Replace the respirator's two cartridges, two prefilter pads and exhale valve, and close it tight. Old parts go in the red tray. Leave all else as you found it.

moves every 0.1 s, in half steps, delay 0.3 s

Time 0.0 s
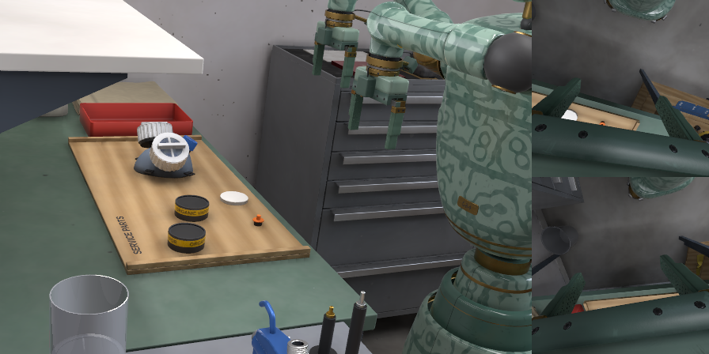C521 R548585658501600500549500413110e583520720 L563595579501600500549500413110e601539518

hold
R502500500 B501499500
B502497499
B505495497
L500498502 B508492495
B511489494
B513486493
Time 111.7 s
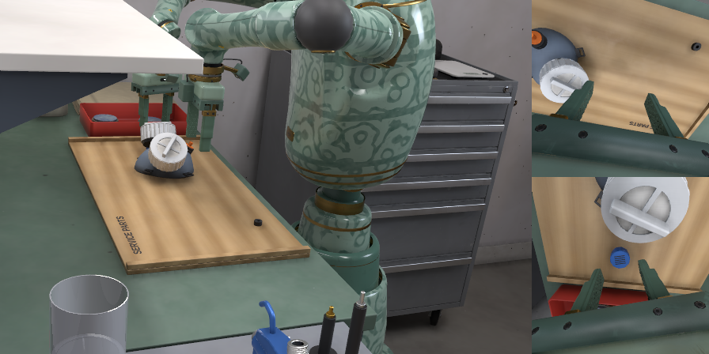C521 R447621646500600500427500431052e455543715 L479607578500600501540501408075e527534527

hold
hold
R502498500
hold
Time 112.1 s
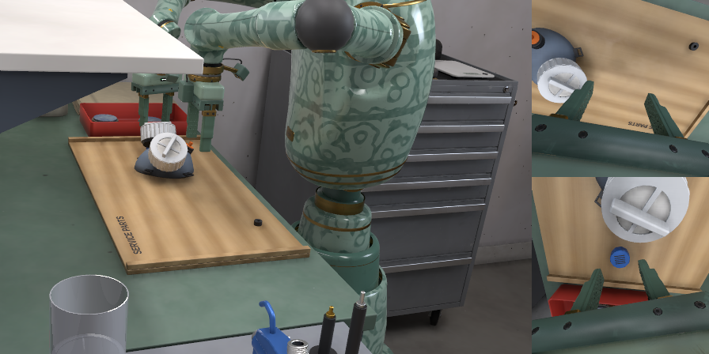C521 R447621646500600500427500431052e455543715 L479607578500600500540500408075e527534527

hold
R500500500
hold
R500514500
R502540502
R503558504
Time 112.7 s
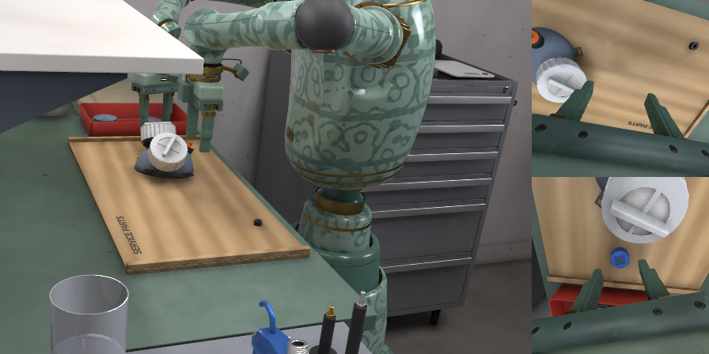C521 R447621646500600500427500431052e455543714 L479607578500600500540500408075e527534527

R502558502
R502540500
R502522500
hold
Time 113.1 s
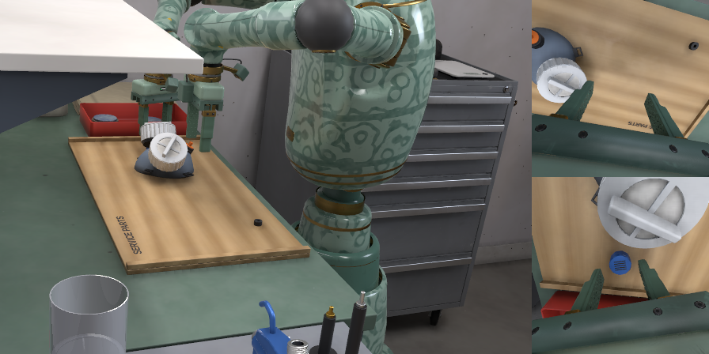C521 R447629646500600500427501431052e455549713 L479607578500600500540500408075e527534527

hold
R500500500498500500470
hold
R500500502500500500500
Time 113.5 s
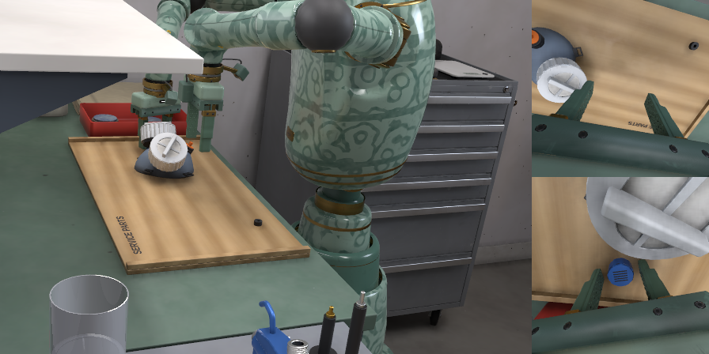C521 R447634646500600500427500431052e455551713 L479607578500600500540500408075e527534527

hold
hold
R502500500
hold
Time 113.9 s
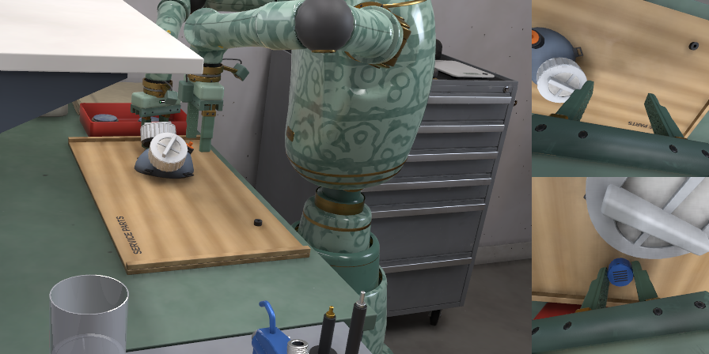C521 R447634646500600500427500431034e455551713 L479607578500600500540500408075e527534527

hold
R502470500
R500442500
R500426500
R504424497500494502500
R515412483498468513500
R532402464497440527500
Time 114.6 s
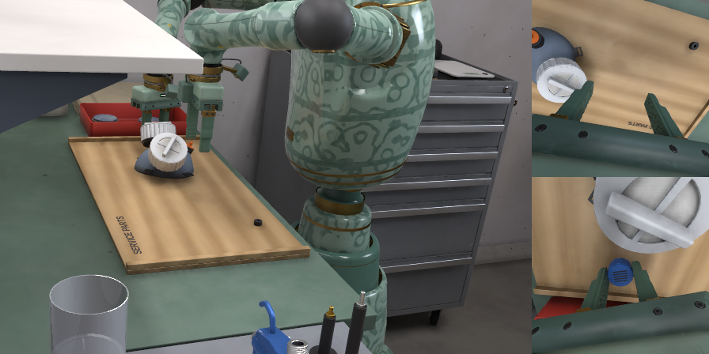C521 R447626646500600500427500431034e455546714 L479607578500600500540500408075e527534527

R556422441498426535500
R574456425503424538500
R582486416507424539500
R582506416510426541500
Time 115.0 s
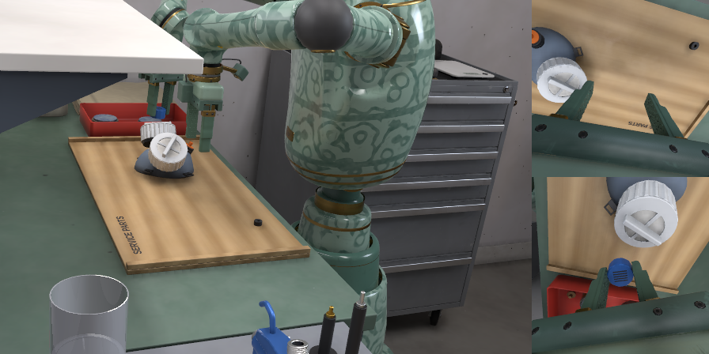C521 R452608641487599496451490414034e456531711 L479607578500600500540500408075e527534527

R572540428514428540500
R557566443517434539500
R535552467513458526500
R512520490504484509500
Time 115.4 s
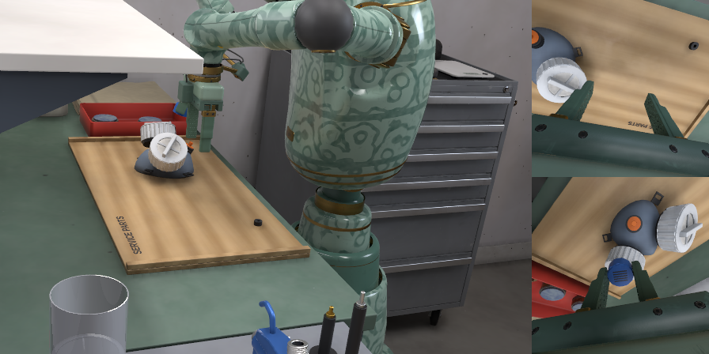C521 R468606624463592489506490401034e463524687 L479607578500600500540500408075e527534527

hold
hold
hold
hold
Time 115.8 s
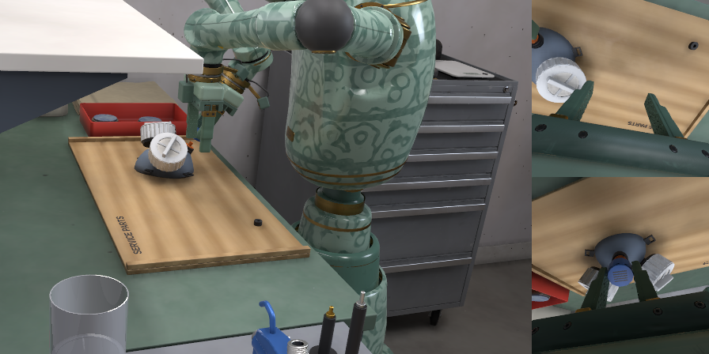C521 R474615619453587484532500405034e467526677 L479607578500600500540500408075e527534527

R493512497
R489524494500504500500
R489524494496512499500
R493516497489520498500
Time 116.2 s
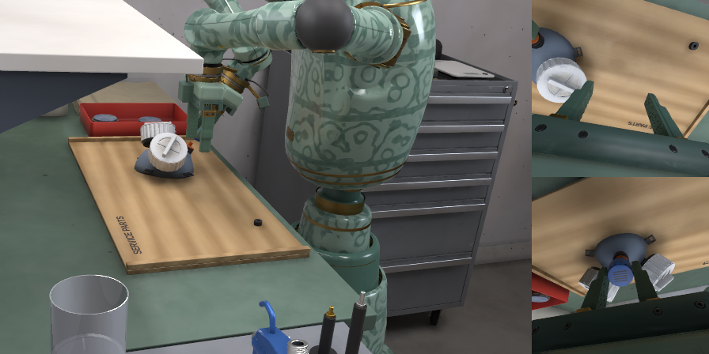C521 R474615618453587484532500405034e467527677 L479607578500600500540500408075e527534527

R494510499487524496500
R496508499485524495500
R498504498485528495500
R498500500483532495500
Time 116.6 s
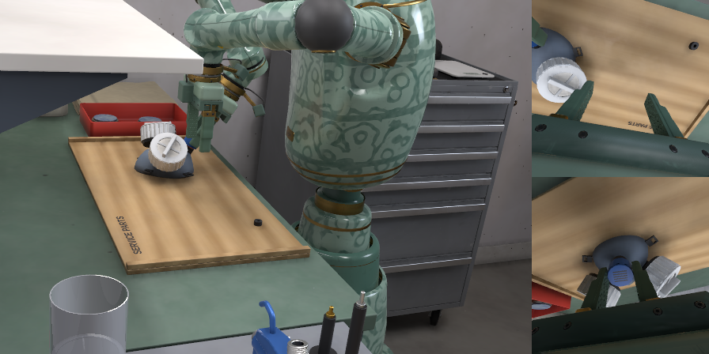C521 R471620617452587485522496403034e466531676 L479607578500600500540500408075e527534527

R500500502483532495500e490520512
R500500502483530495500
R500500500489520496500
R500500500496508499500
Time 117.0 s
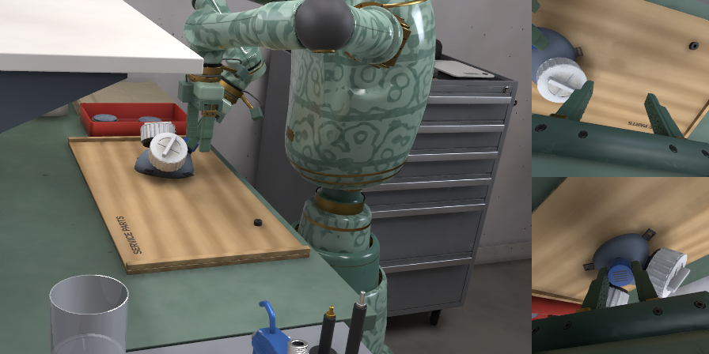C521 R471621617453587485501484401034e464535678 L479607578500600500540500408075e527534527

hold
hold
R498506500
R494512499
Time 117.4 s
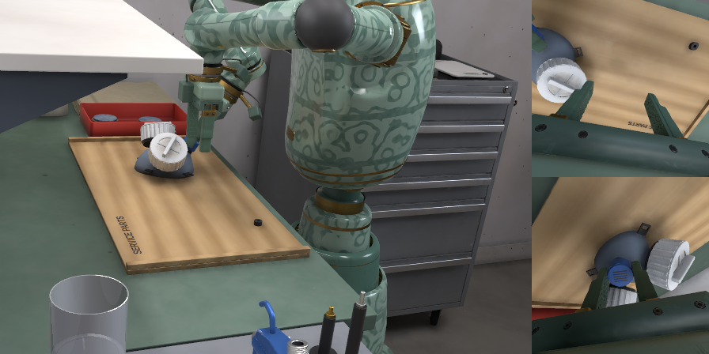C521 R471621617453587485489477403034e464537678 L479607578500600500540500408075e527534527

R491518498
R487524496
hold
hold
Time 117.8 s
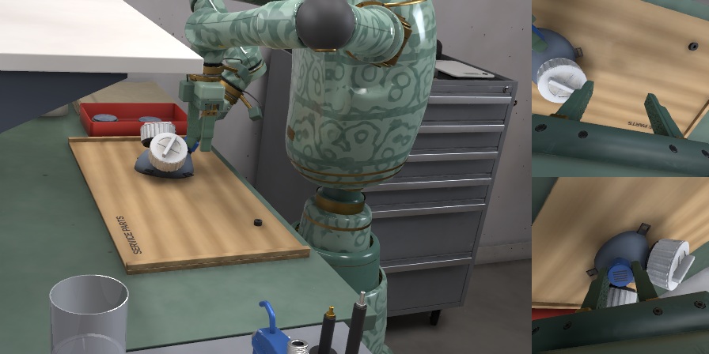C521 R471621617452586485489477403034e464537678 L479607578500600500540500408075e527533527

R489518498
hold
R496506501500500500500
R500498502
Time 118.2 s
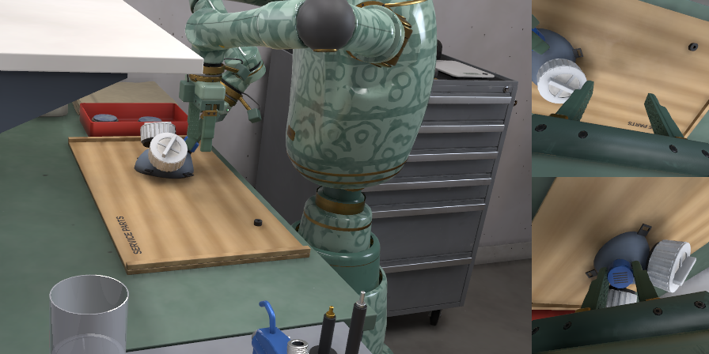C521 R470622617452587485489477403034e464538678 L479607578500600500540500408075e527534527

R505490503
R507486503
R506486501
hold
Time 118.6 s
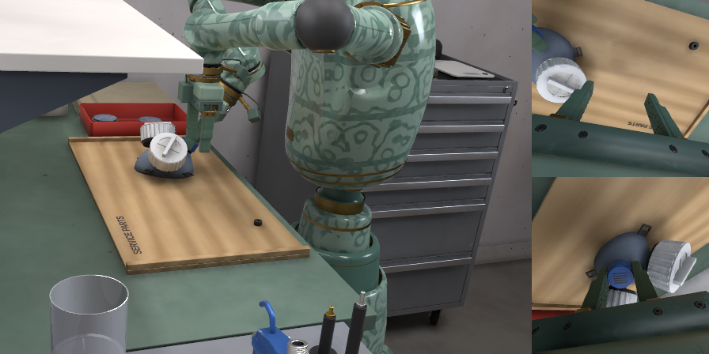C521 R470621617453587485489478403034e464537678 L478607578500600500540500408075e527534527

hold
hold
hold
R500500500
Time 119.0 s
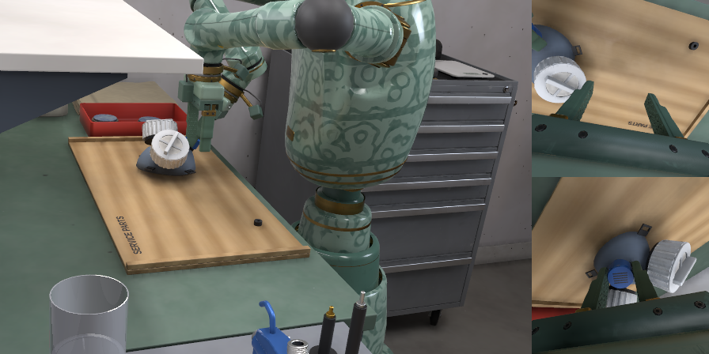C521 R471620617453587485489478403034e464536678 L479607578500600500540500408075e527534527

R498504500
R498504500
R500500500500500502514
hold
hold
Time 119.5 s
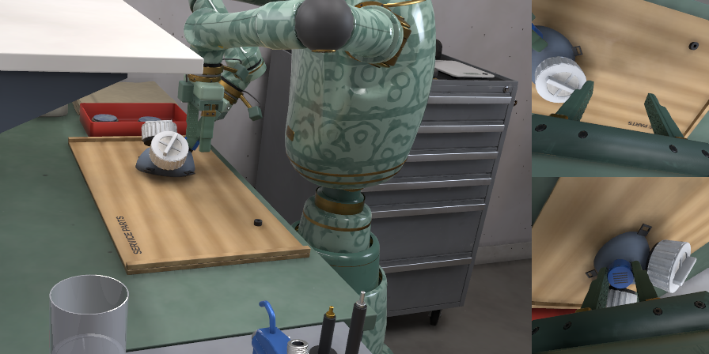C521 R471621617453587485489478403034e464537678 L479607578500600500540500408075e527534527

hold
hold
hold
R502496502
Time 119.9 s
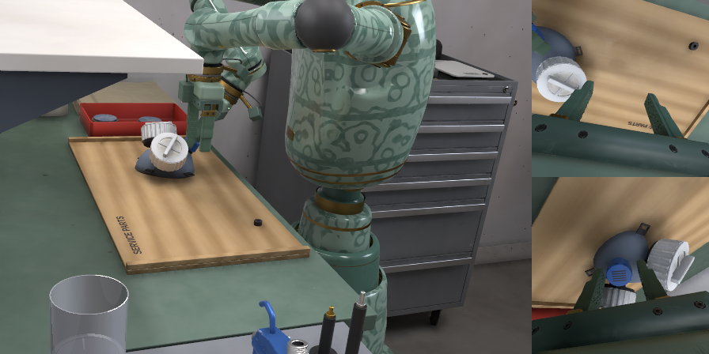C521 R471621617452587485489478403048e464537678 L479607578500600500540500408075e527534527

R513476504
R521454512500500498527
R505440536503500485500
R481438561509498472500
R462458582512498467500e465482618
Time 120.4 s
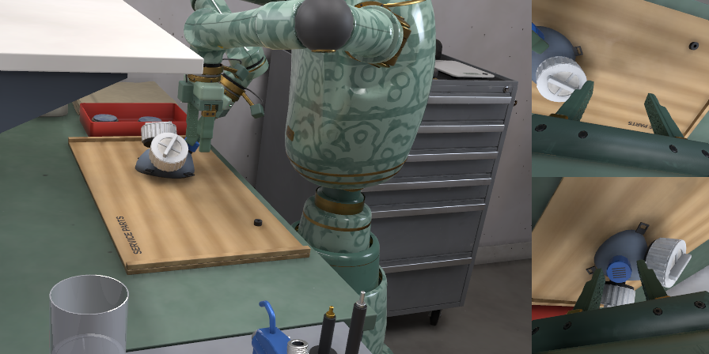C521 R473615619454587485489478403063e464533679 L479607578500600500540500408075e527534527

R456480592514498465500e470504622
R455496596514498465500e479510618
R455500598512496465500
R455502600512498467500
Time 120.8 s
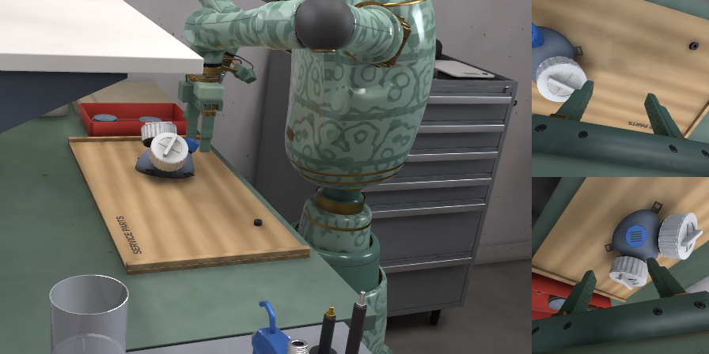C521 R467607633473596491487487402075e458529701 L479607578500600500540500408075e527534527

R458502593511498470500
R474500558507498480500
R492500522
R500500502
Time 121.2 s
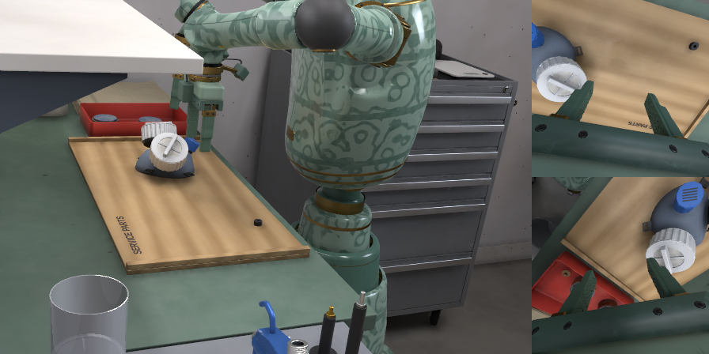C521 R458607653496600498488498401075e457530723 L479607578500600500540500408075e527534527

R502500500502500500500
R500500500
hold
hold
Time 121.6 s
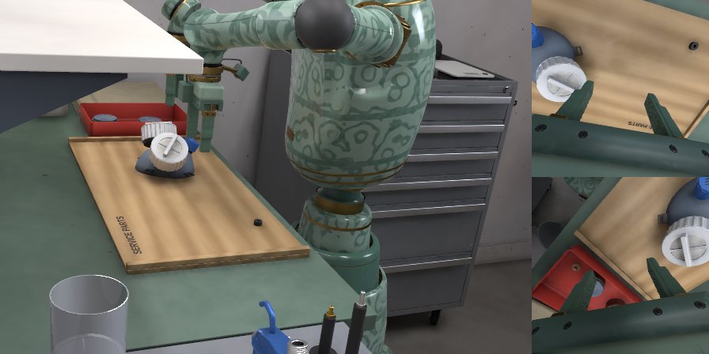C521 R457607656500600500488500401075e457531725 L479607578500600500540500408075e527534527

hold
hold
hold
hold
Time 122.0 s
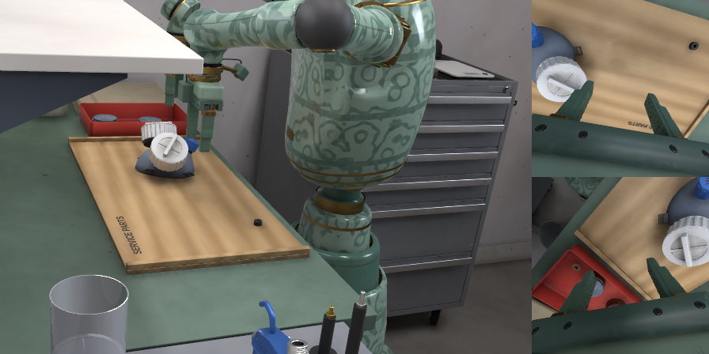C521 R457607656500600500488500401075e457531725 L479607578500600500540500408075e527534527

hold
hold
hold
hold
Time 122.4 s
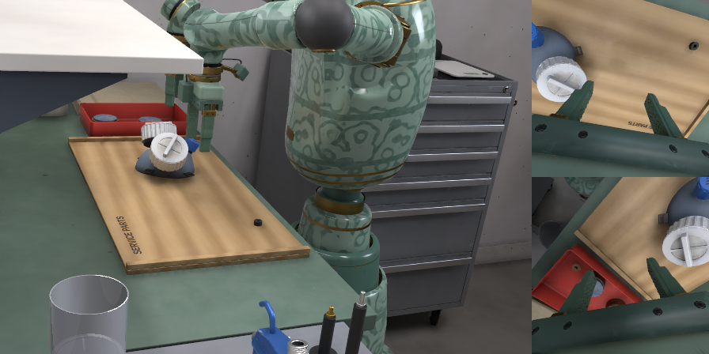C521 R457607656500600500488500401075e457531725 L479607578500600500540500408075e527534527

done
